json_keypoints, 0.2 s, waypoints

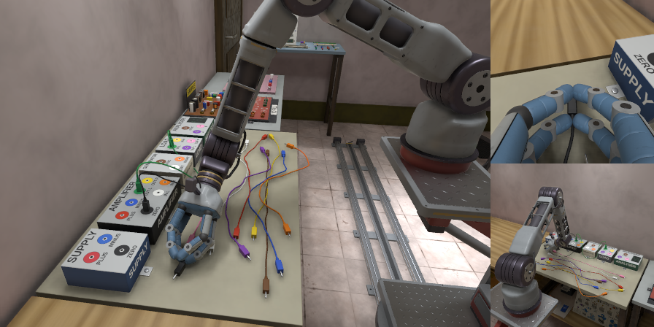R 831 318 31, 18 81 -56, 98 -21 0, 0, tips 18 -4 147, 18 7 148, -18 8 146, -18 -8 146. Base. Camera 659 776 514, 9 -86 -49, -99 -11 2
{"arm": {"points": [809.7, 220.5, 97.3, 821.0, 320.1, 30.6, 840.6, 315.8, 30.5], "thumb": [18.4, -4.4, 147.4], "index": [18.4, 6.9, 147.6], "middle": [-18.4, 7.7, 146.4], "ring": [-18.4, -8.1, 146.3]}, "base": [0.0, 0.0, 0.000]}

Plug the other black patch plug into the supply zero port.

{"arm": {"points": [809.8, 220.5, 99.3, 821.0, 320.1, 32.6, 840.5, 315.8, 32.5], "thumb": [18.4, 0.5, 144.4], "index": [18.4, -1.0, 143.7], "middle": [-18.4, 0.8, 144.4], "ring": [-18.4, -2.1, 144.3]}, "base": [0.0, -0.1, 0.000]}
